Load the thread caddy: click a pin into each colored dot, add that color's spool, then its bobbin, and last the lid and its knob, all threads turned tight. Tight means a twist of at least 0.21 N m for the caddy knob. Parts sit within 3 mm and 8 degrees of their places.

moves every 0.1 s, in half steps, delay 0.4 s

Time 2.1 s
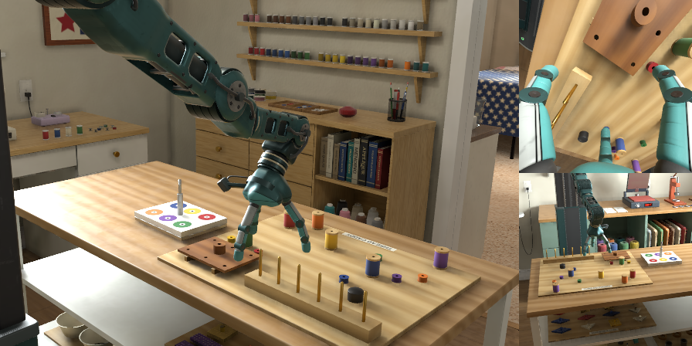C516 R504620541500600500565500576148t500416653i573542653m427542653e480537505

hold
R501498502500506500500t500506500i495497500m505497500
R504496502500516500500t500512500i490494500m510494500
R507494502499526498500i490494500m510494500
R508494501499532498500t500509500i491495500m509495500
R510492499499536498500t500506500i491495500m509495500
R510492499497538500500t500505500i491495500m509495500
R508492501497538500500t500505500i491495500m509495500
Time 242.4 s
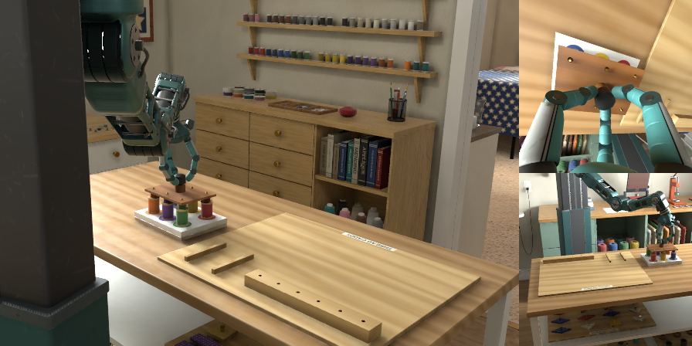C516 R449608619520597490532484407026t500478652i517510652m481511652e441562544

R499502503500500500500m515493493
Ri486493493m515493493
hold
Ri486493493m515493493
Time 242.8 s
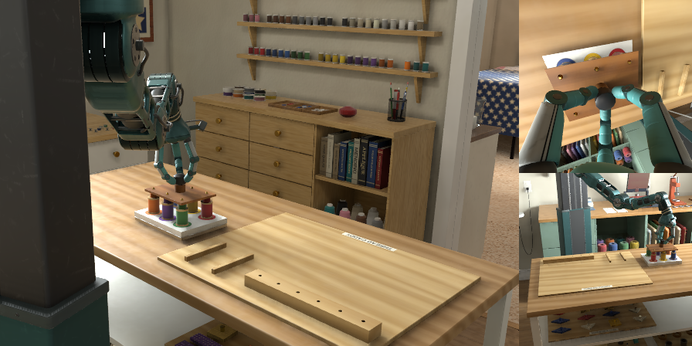C516 R449608619517598486509484402026t500478651i518510652m481511652e440561545

Rt500508497i486493493m514493493
R499500503t500504498i493497497m507497497
R499498503499496498500t500499500i500500501m500500501
R497498503499468498500i501501500m499501500
R498498501498424501500t500499500i501501500m499501500
R498500496498394501500t500499500
R500502496500386500500
R502502495500384500500i499499499
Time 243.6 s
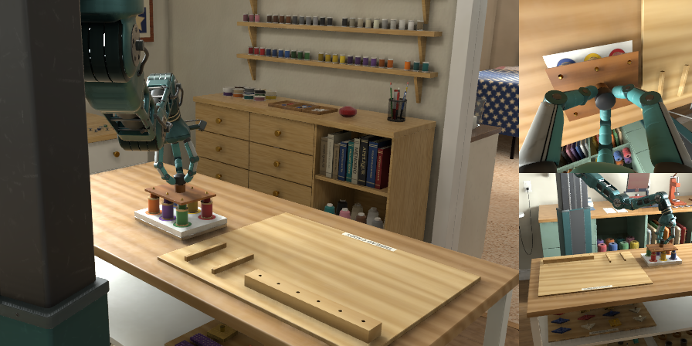C516 R449608619519597488517485403029t500477652i520511653m480512652e440561544

R503500497498382501500
R503500497498384501500t500501500
R504500498498384501500
R504500498498388501500
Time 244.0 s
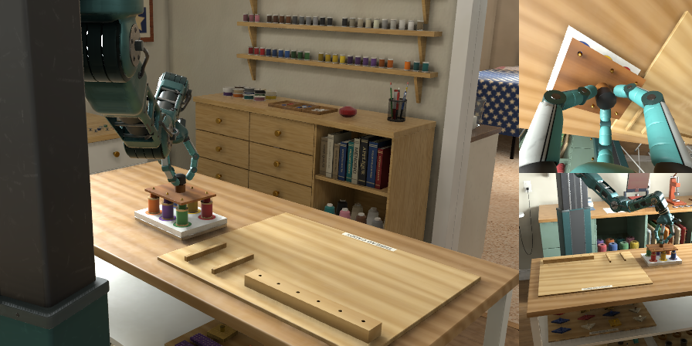C516 R449608619523597505582484444031t500476652i520512653m479512652e445564542

R504500498498392501500
R503500497499414503500t500499500i497498500m499500500
R501498497499456503500
R500498500500508500500t500501500i499499500m501499500
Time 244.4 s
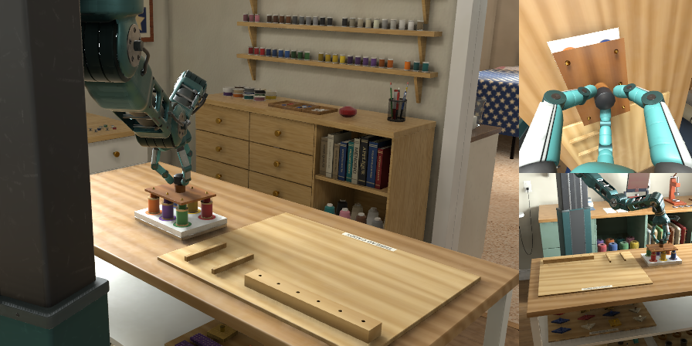C516 R449608619512597520595483525031t500476652i520511652m479512652e450556547

R496500502499556498500t500505499i495497497m506496498
R496500500499586498500i494497497
R496500502500602500500t500506498i494496497m506496498
R496500502503610501500t500506498i492496497m507496497
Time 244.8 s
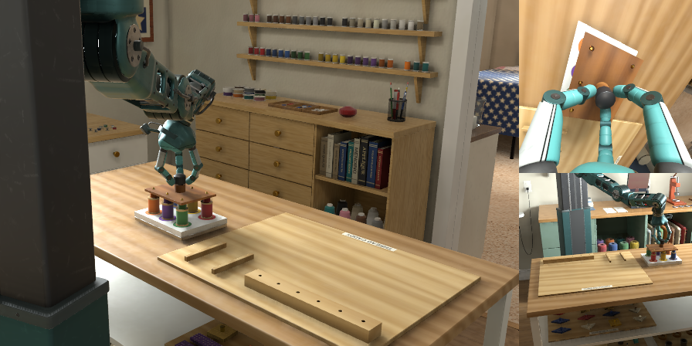C516 R449608619503597522582485556031t500475652i519511653m479512652e452547551

R497500503502614499500t500507497i491495496m509495496
R497500503500614500500
R498500505500614500500
R498500505502614499500
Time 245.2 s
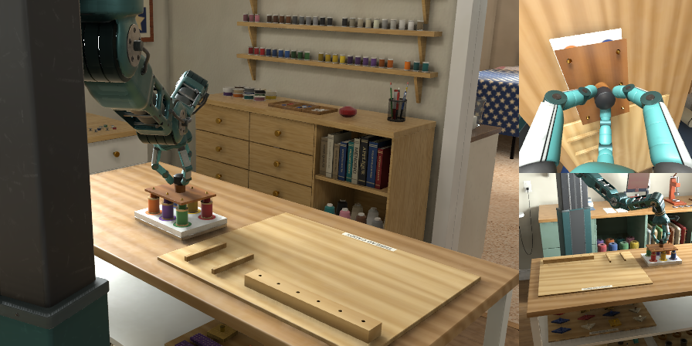C516 R449608619518597514598484489028t500477652i518510652m481511652e448560544

R500500504502614499500t500508497i490494495m510494495
R501500506502606499500t500506498i492495496m509495496
R501500506502566499500t500502499i497498499m503498499
R500498504502516499500t500499500i501500500m499500500
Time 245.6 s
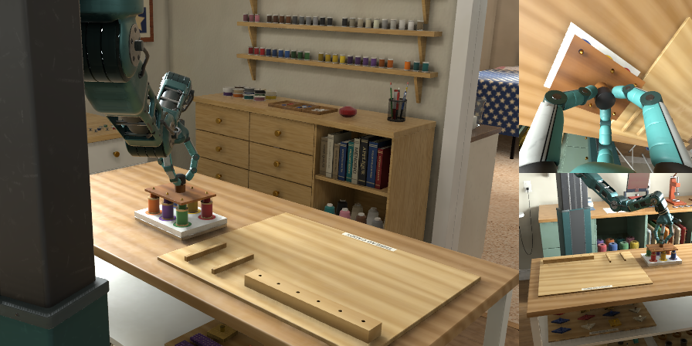C516 R449608619522597496556484419027t500477652i518510652m481511652e443563543

R499498503500458500500t500498500m499501500
R499500498499412498500i500500499
R500502496499388498500t500499500
R500502496498384501500
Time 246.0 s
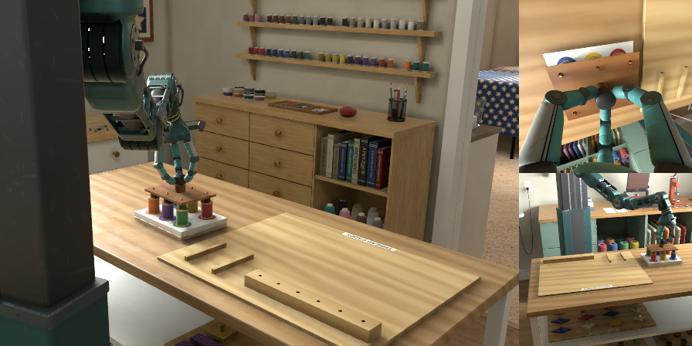C516 R449608619518598487512485402029t500477652i519511652m480512652e440561545

R503500497498384501500
R503500497498384501500
R503500497498384501500
R504500498499386503500
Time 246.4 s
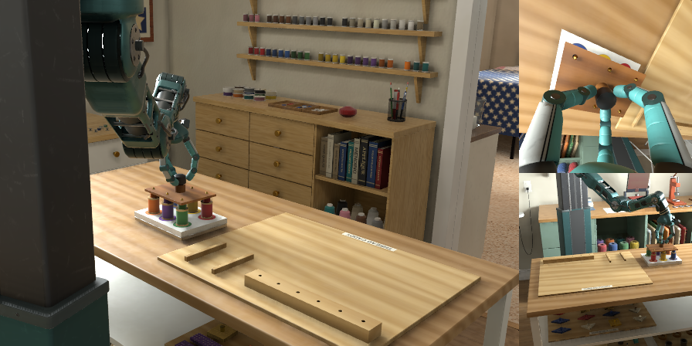C516 R449608619523597502574484435032t500476652i520512652m479512652e444564542

R504500498499390503500t500501500
R504498498500396500500t500500501i500500501m500500501
R501498497500432500500t500503501i497498501m503498501
Rt500499501
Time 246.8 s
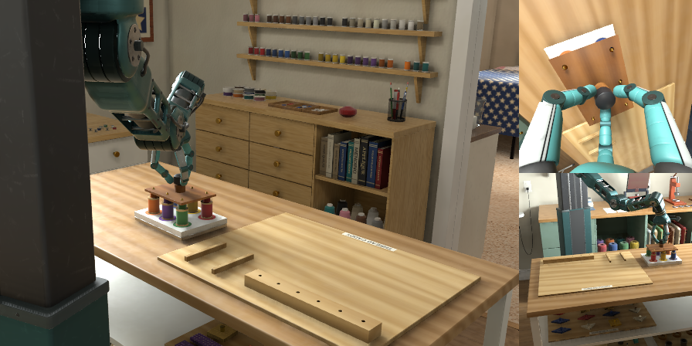C516 R449608619514597518598484513031t500475652i520511652m479512652e450558546

R498500501500528500500t500499500i498499500m504497500
R499502503500570500500t500503499i497498499m502499499
R498502501500594500500t500509497i492495496m508495496
R496500500500606500500t500513495i487492493m513492493
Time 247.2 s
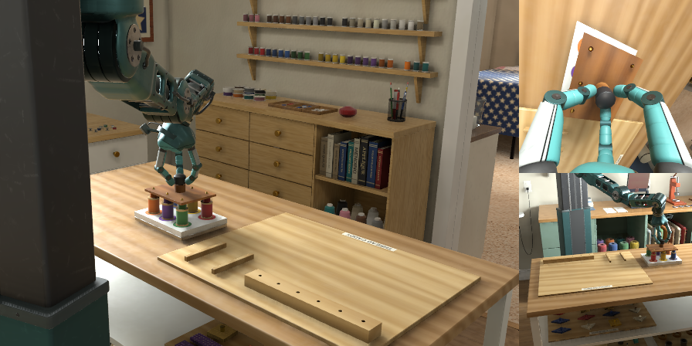C516 R449608619503597522579484559030t500476653i519511653m480511653e452547551

R496500502500612500500t500510496i489494494m511494494
R497500503500614500500
R497498503502616499500i490494495
R497498503502614499500t500510496i488494494m512493494
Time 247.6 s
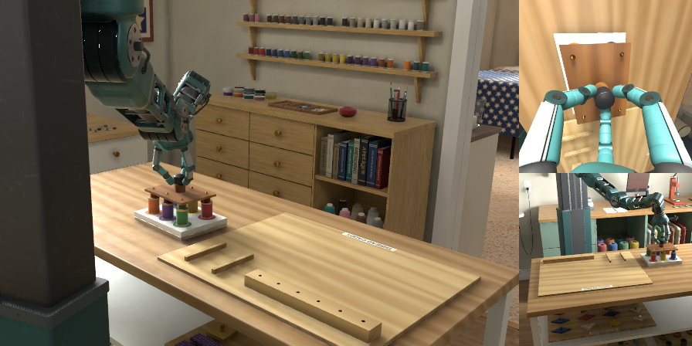C516 R449608619516597516599484501027t500477652i518510652m482510652e449559545

R498498505502614499500t500509497i490494495m511494495
R499498507502614499500t500510496i488494494m512493494
R499498507502592499500t500511495i487493493m514492493
R499498507502548499500t500512495i485492492m515492492
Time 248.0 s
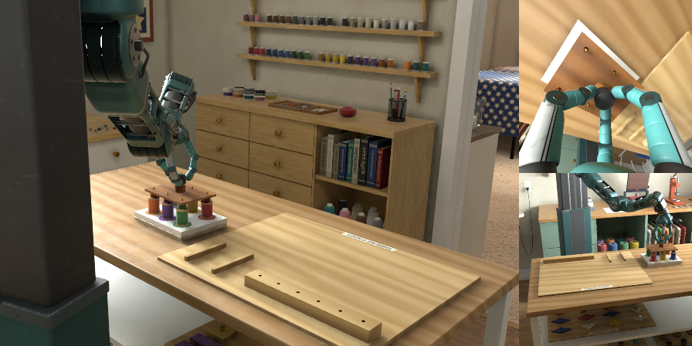C516 R449608619523597499566484427026t500477652i517510652m482510652e444564543

Ri485492492m515492492
Ri485492492m515492492
Ri485492492m515492492
R499502503500500500500
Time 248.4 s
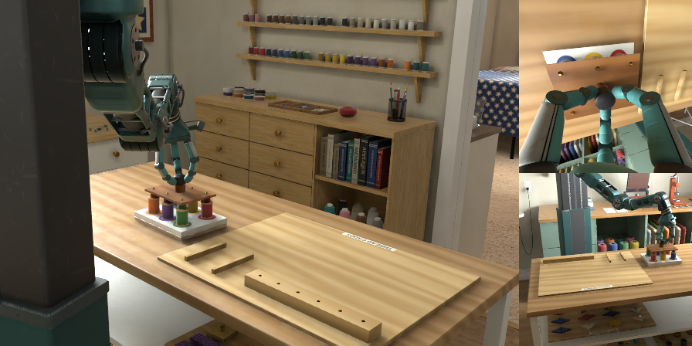C516 R449608619517597486510484402026t500478652i517510652m482510652e440561545

hold
Ri484492492
Ri484493492m515493493
R499500503t500508497i490495495m510495496
R500498504t500502499i497499499m502499499
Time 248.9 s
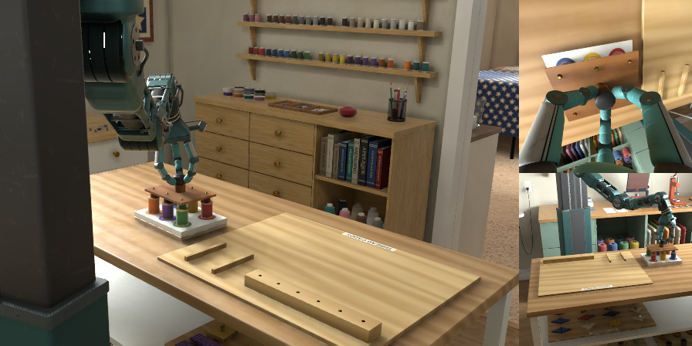C516 R449608619517598486509485402026t500478652i517510652m482510652e440561545

R498498505499484498500t500499500i501500500m499500500
R497498503499442498500t500498500i501501500m499501500
R497498499498404501500t500498500i501501500m499501500
R501500497498386501500i500500499
R502500495500382500500
R505500496500384500500m500500499
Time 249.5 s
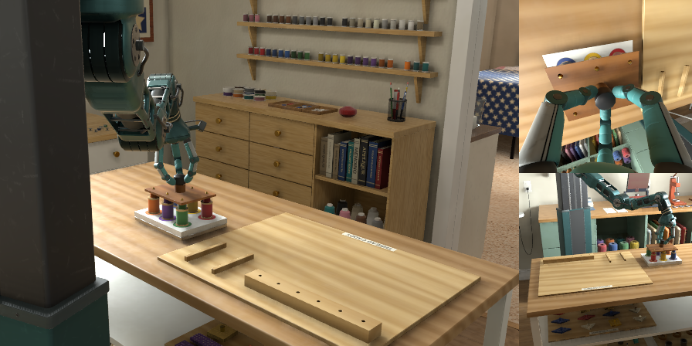C516 R449608619519597488518484403029t500477652i520511653m481511652e441562544

R503500497498384501500
R503500497498384501500i501501500
R504500498498386501500
R504500498498390501500
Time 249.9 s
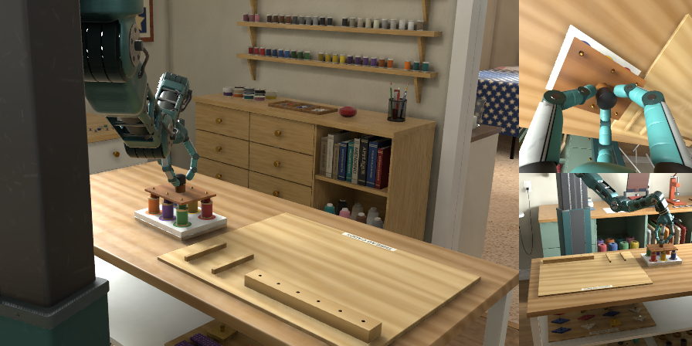C516 R449608619523597506583484447032t500475652i520512652m479512653e446564543

R504500498498402501500t500502500i498499500m501499500
R501500497498440501500t500499500i496498500m503498500
R499498498498486501500
R498498501500536500500i496498500
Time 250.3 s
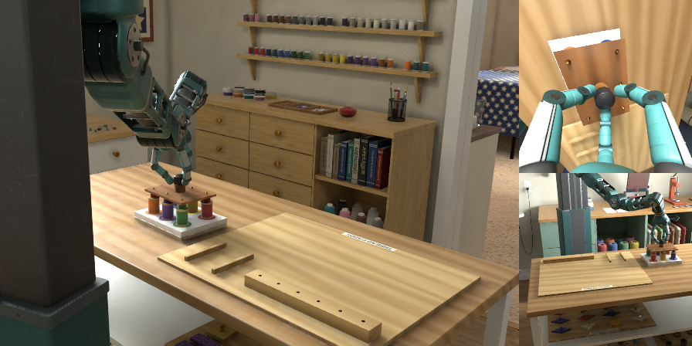C516 R449608619511597520595483527033t500475652i521512652m479512652e450554548

R496500502500576500500t500505499i496497498m504498498
R496502500500598500500t500510497i491495496m509495496
R496500500500608500500t500513495i488493493m513493493
R496500502500612500500i487493493m514492493
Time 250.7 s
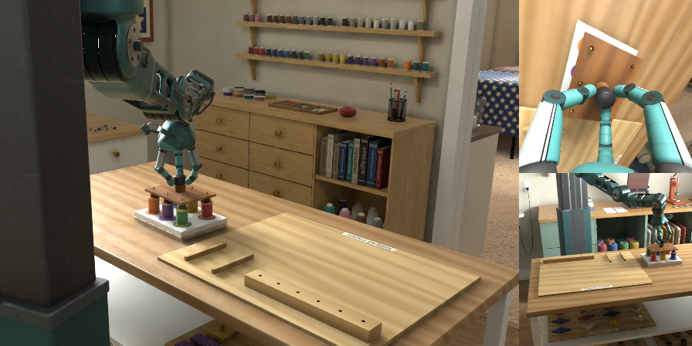C516 R449608619504597522582484555031t500474652i519511653m480511652e451549550

R496500502501614502500
R497500503502614499500
R497500503502616499500
R497500503502614499500
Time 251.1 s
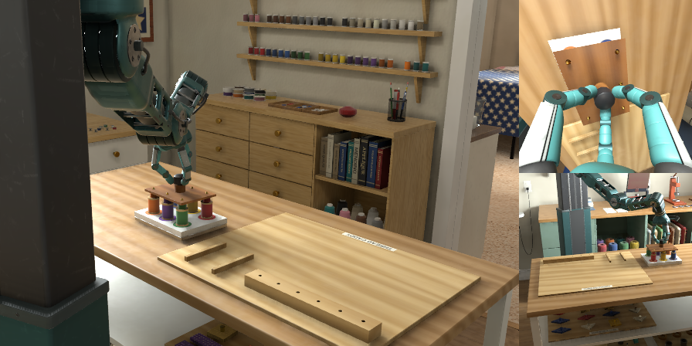C516 R449608619518597513598484487026t500477652i517510652m482511651e448561544

R498500505502614499500i488494494m513493494
R498498505501584497500t500504498i494497497m506497497
R498498505501538497500t500499500i499500500m500500501
R497498503502480499500i501500500m499501500
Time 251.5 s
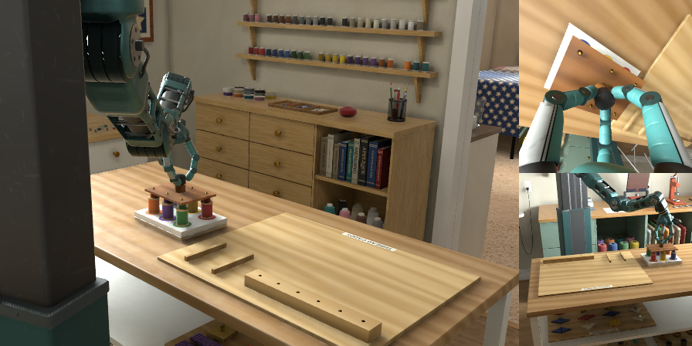C516 R449608619521598495554484418026t500478651i517510651m482511651e442563543

R498500501500426500500t500499500
R500500500499414498500t500499500
R500500500502436499500
R500500500500454500500t500501500
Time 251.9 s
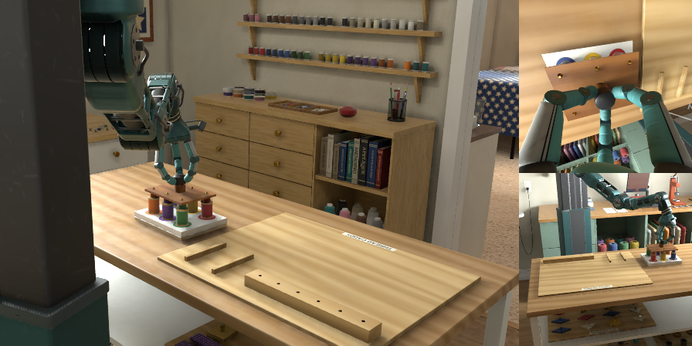C516 R449608619517597486511484402029t500477651i519511652m481511652e440561544

R502500499500460500500
R502500499500462500500i498499499
R502500499500464500500i497498498
R502500499498444501500
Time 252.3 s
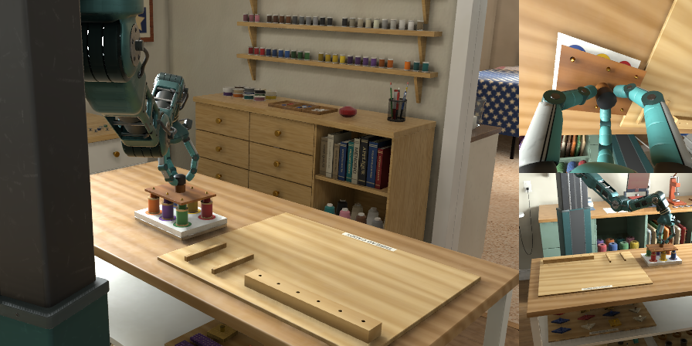C516 R449608619522597498559485421031t500476651i520512652m479512652e443564543

R501500497498412501500m502499499
R501500497500392500500
R503500497500386500500
R504500498498390501500
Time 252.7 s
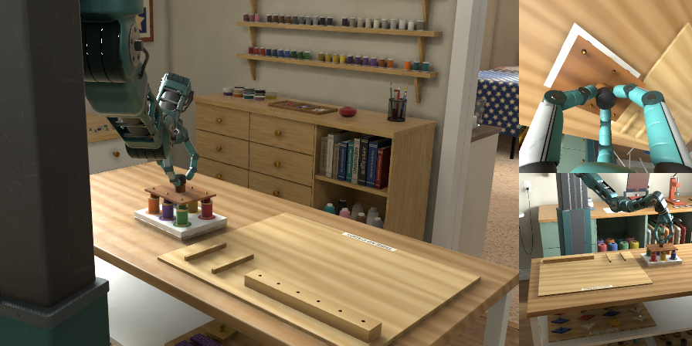C516 R449608619523597504580484442030t500477651i519511652m479512652e445564543

R504500498498396501500
R504500498500414500500m502499500
R501500497500454500500t500506498i493496497m508496497
R499500498500502500500t500508497i491495496m509495496
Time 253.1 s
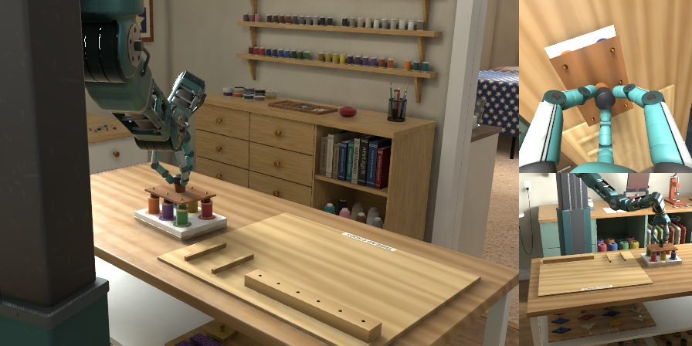C516 R449608619513597519598484515029t500476652i519511651m480512651e450556547

R500500500500550500500
R498500501500582500500t500508497i490494496m510494496
R498500501500602500500t500509497i489493495m511494495
R496500502500612500500t500510496m512493494
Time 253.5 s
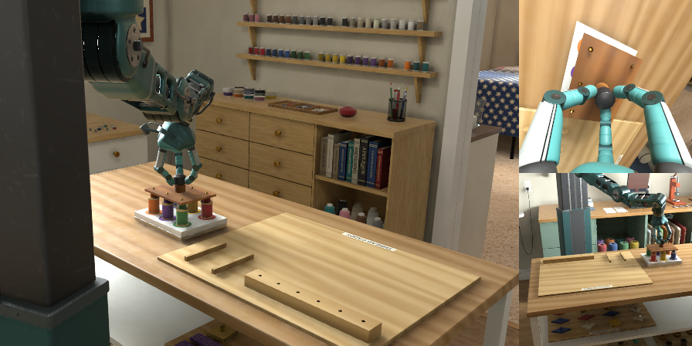C516 R449608619503597522580484558028t500477652i518511651m481511651e451548551

R496500502500614500500i488493494
R497500503502614499500
R497500503502616499500
R497500503502616499500
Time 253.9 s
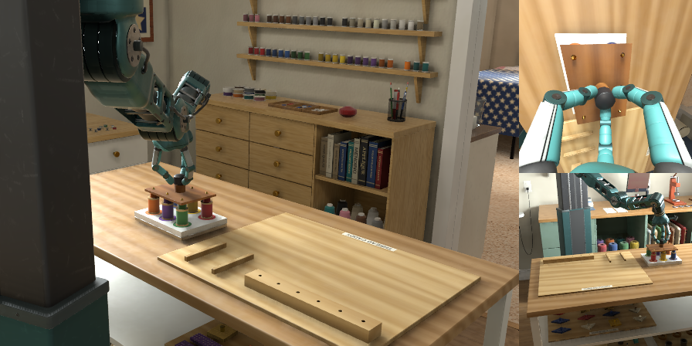C516 R449608619516597516599484501027t500477651i518510651m481511651e448560545

R500500504502614499500
R500500504502608499500
R500500504502572499500
R498500505502528499500
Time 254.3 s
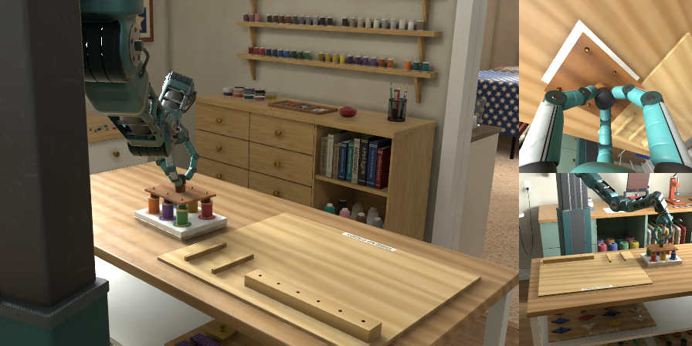C516 R449608619522597498566483427026t500478651i517510651m481511651e443563543

hold
hold
R501502502500500500500
hold
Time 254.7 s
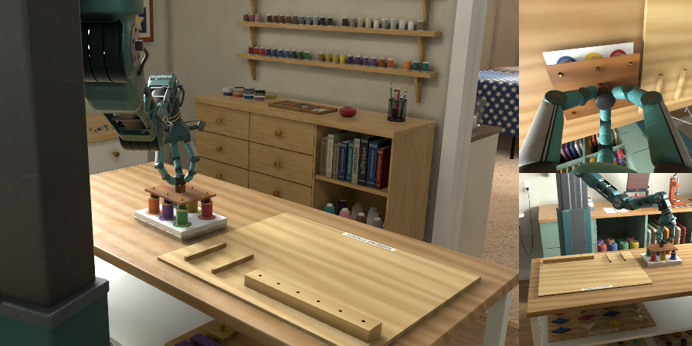C516 R449608619517597485510484402026t500478651i517510651m481511651e440560545

hold
hold
R499500503500498500500t500508497i489494495m511494495
R497500503500490500500t500504499i495497498m505497498
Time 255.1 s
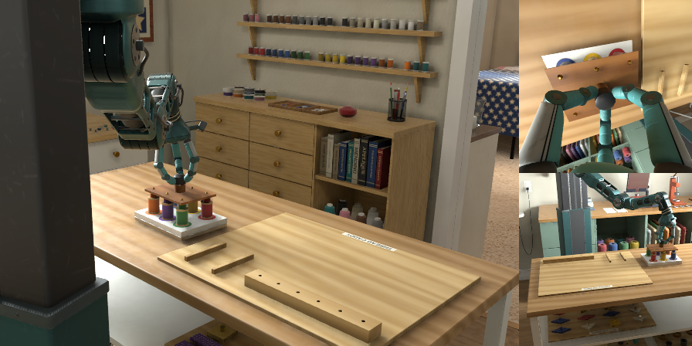C516 R449608619517597486508484402026t500478651i517510651m481511651e440560545

R496500502500450500500t500499500i501500500m499500500
R497500499500410500500
R497500499500390500500
R499500498501384502500
R501500497501384502500
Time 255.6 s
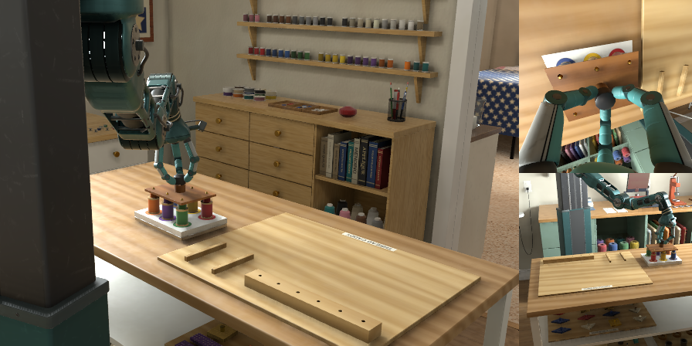C516 R449608619518597486515484403027t500478652i518510651m481511651e441562544

R503500497500386500500
R504500498498386501500
R504500498498386501500i498499499
R502500499498392501500
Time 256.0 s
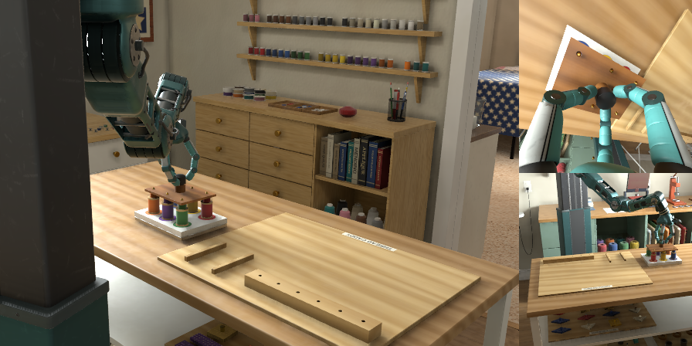C516 R449608619522597504581484444030t500476652i520511651m480512652e446564543

R504500498498398501500t500499501i501501501m499501501
R504498498501430502500t500503499i496498499m504497499
Rt500508497i491495496m510494496
R500500500500522500500t500507497i492495496m509495496
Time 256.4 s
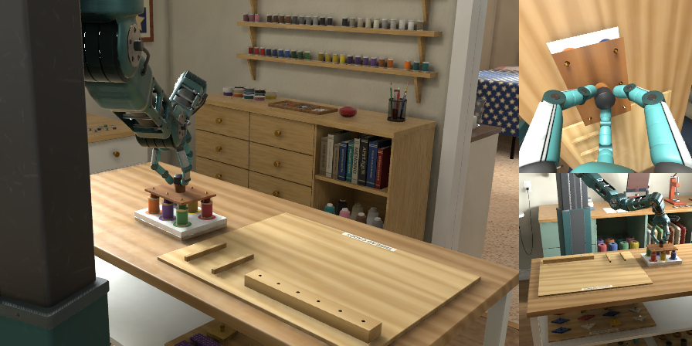C516 R449608619512597520596484523030t500476652i519511651m480512651e450554548

R496500502499566498500t500506498i493496497m507496497
R496500502499592498500t500507498i492495497m507496497
R496500502500606500500t500507497i491495496m508495496
R497500503501612502500t500508497
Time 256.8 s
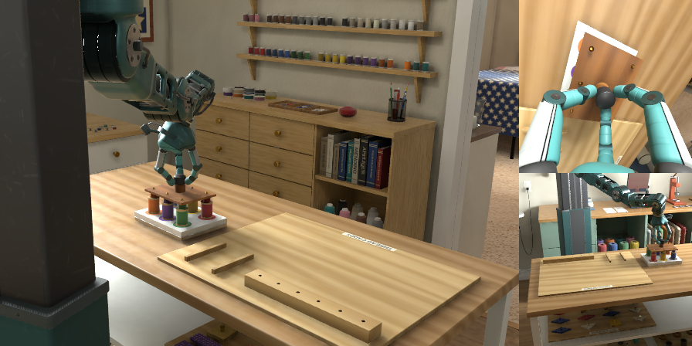C516 R449608619503597523580484557028t500476652i519511651m481511651e451549550

R497500503501614502500m509495496
R497500503502616499500m510494495
R500500504502614499500t500508497i490494495m511494495
R500500504500614500500
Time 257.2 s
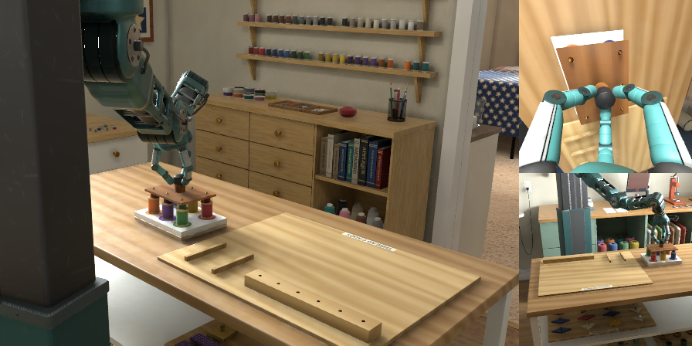C516 R449608619517597514598484493028t500476652i518510651m481511651e448561544

R500500504500614500500t500510496i488493494m512493494
R501500506502596499500t500506498i493496497m508496497
R500500504502552499500t500501500i499499500m501499500
R499500503502498499500t500499500i501500500m499500500
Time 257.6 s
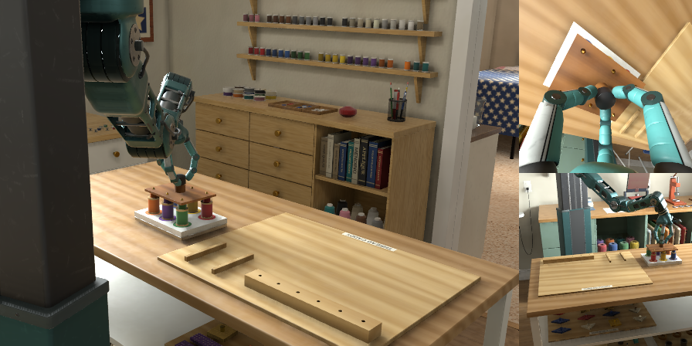C516 R449608619522597497560484422028t500477652i518510651m481511651e443563543

R498500501500440500500t500499500
R499502498497402499500t500499500
R502502495497386499500
R501502493500382500500
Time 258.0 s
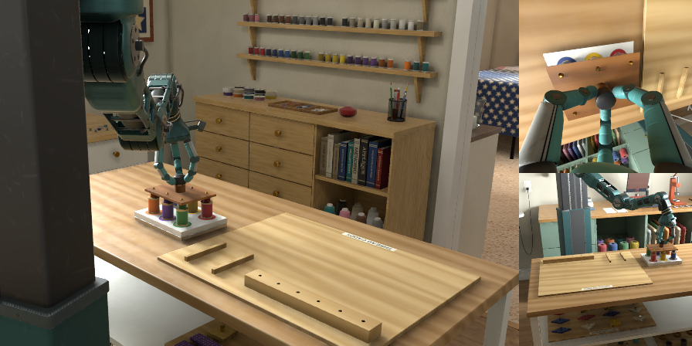C516 R449608619518598487511485402029t500477652i519511652m480511652e440561545

R502502495499382503500i498499499m502499499
R503500497499382503500
R503500497499382503500t500501500
R503502497498388501500
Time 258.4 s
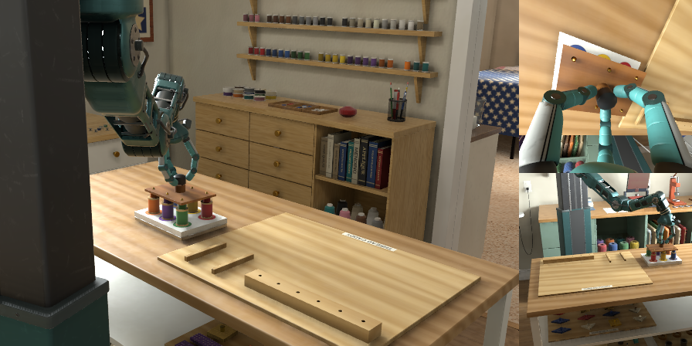C516 R449608619524597501570483431031t500476652i520512652m479512652e445564542

R501500497498396501500
R501500497498408501500t500499500i502501501m499500501
R501498497498440501500t500500501
Rt500505499i496498499m505497499
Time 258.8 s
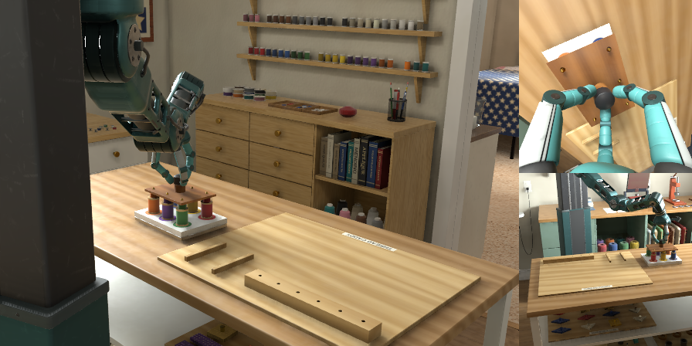C516 R449608619515597518598483509030t500476652i519511651m480512651e450557546

R500500500500526500500t500510496i489494495m511494495
R498502501500566500500t500511495i488493494m512493494
R498500501500590500500t500508496i492495496m508495496
R498500501500604500500t500508497i491495496m509495496
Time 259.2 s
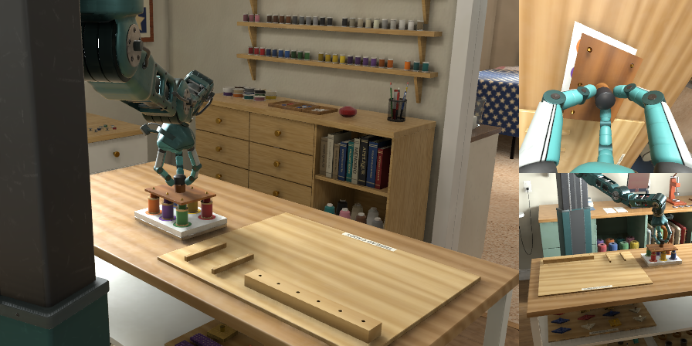C516 R449608619503597522579484559032t500475653i520512652m479512652e451546551

R496500502500612500500
R497500503500614500500
R497500503502614499500
R499500503502614499500t500507497i493496497m507495496
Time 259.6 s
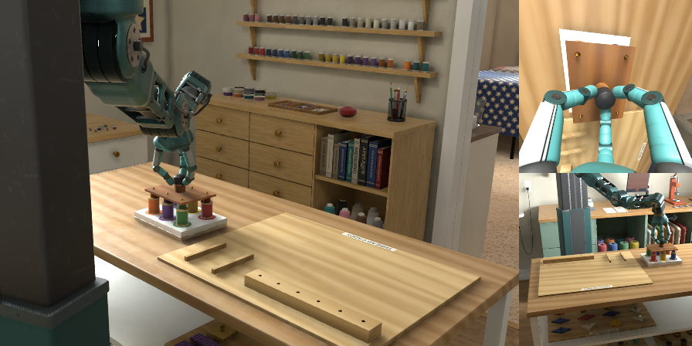C516 R449608619514597518598484514027t500477652i518510651m481511651e449559546

R500500504502614499500
R500500504500614500500m508495496
R500500504502596499500t500508497i492495496m510494495
R500500504502552499500t500508497i490494496m511493495
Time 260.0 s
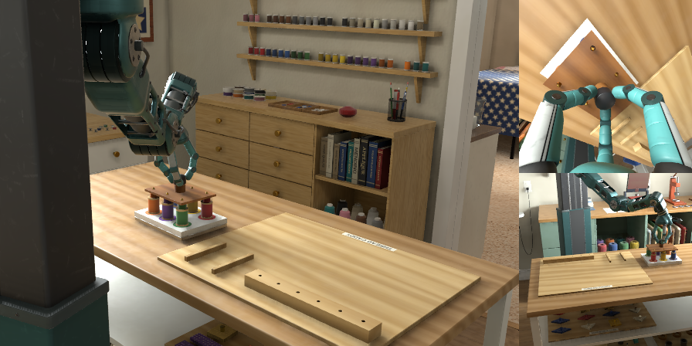C516 R449608619523597501575483436027t500477652i518510651m481511651e444564543

R499498503502518499500t500509497i489493495m513492494
hold
hold
R501502502t500509496
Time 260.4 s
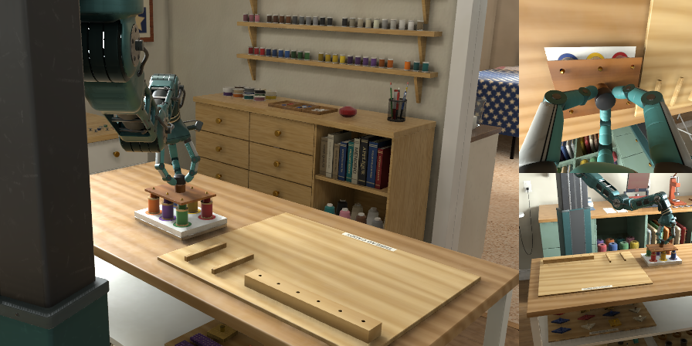C516 R449608619518597486512484402027t500478651i518510651m481511651e440560545

hold
hold
hold
R499500503t500506498i492496496m509494496
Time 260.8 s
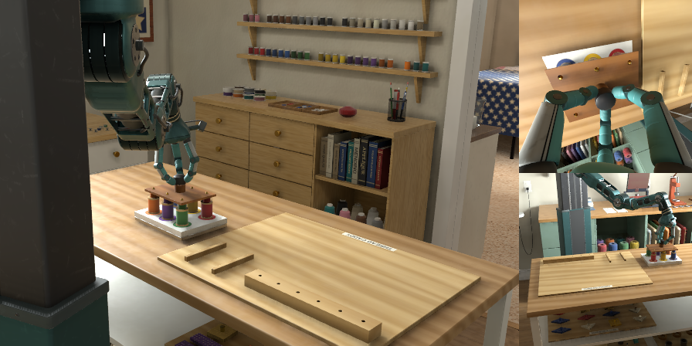C516 R449608619518597486508484402027t500478652i518510651m481511651e440561545

R499498503498490501500t500502499i497499499m503498499
R498500501498450501500t500499500i501500500m499500500
R497500499498410501500t500499500
R498500496501388502500
R500502496499382503500
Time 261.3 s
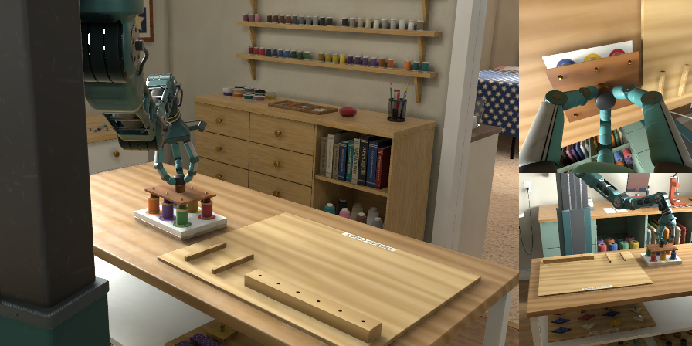C516 R449608619518597486511484402028t500478652i518511651m481511652e440561545

R502502495498382501500
R500500496498384501500
R501500497499384503500
R503500497499386503500
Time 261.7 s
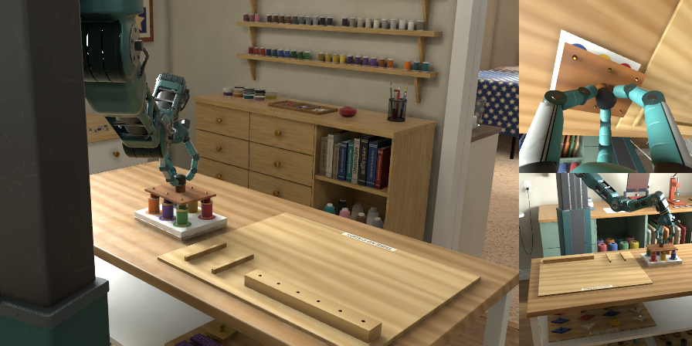C516 R449608619523597502574484434030t500477652i520511651m479512652e444564542

R504500498499394503500
R504500498498402501500t500501499
R502498499500430500500t500499500i502501501m503499501
R501498497500466500500
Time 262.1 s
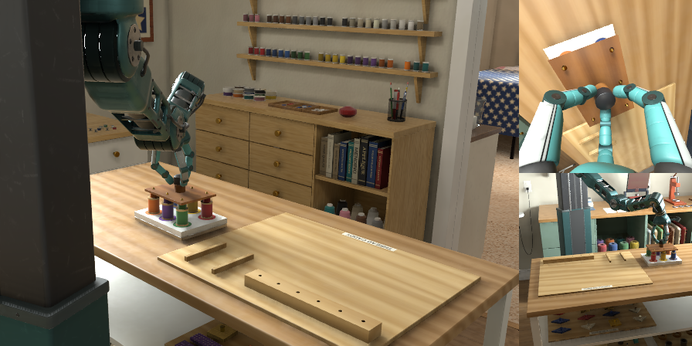C516 R449608619514597518598484513030t500476652i519511651m479512652e450558546

R499500498500512500500m499501501
R498500501500556500500t500504499i496497499m503498498
R496500502500584500500t500507498i492495497m507496496
R496500502500600500500
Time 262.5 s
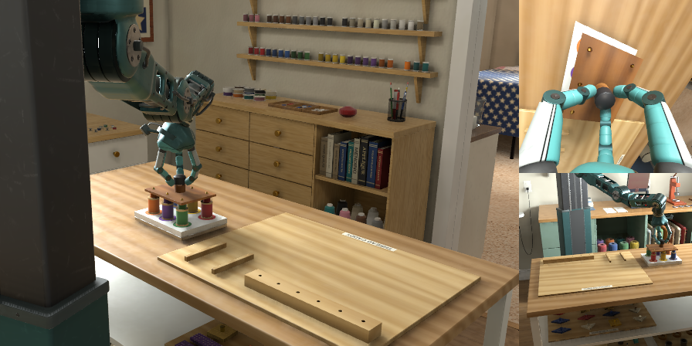C516 R449608619503597522579484559031t500475652i520512652m480511653e452546551

R496500502500610500500t500506498i493496497m507496497
R496500502500614500500t500507497i492495496m509495496
R497500503500614500500
R498500505502614499500t500508497i491495496m509494496
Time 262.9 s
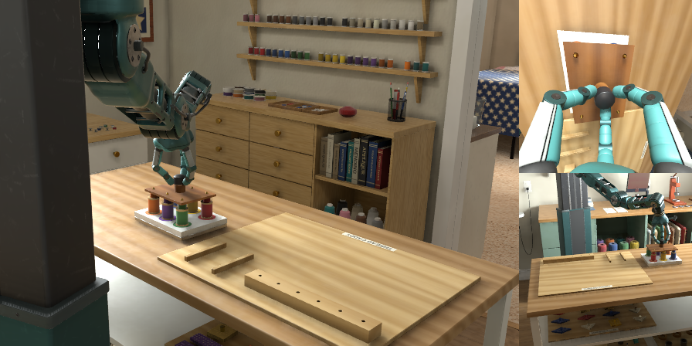C516 R449608619514597517598484509027t500477652i518510651m482511651e449558546

R498500505502614499500t500509497i490494495m511493495
R498500505502614499500t500510496i488493494m513492493
R501500506502606499500t500507497i491495496m510494495
R501500506502566499500t500502499i497498499m503498499
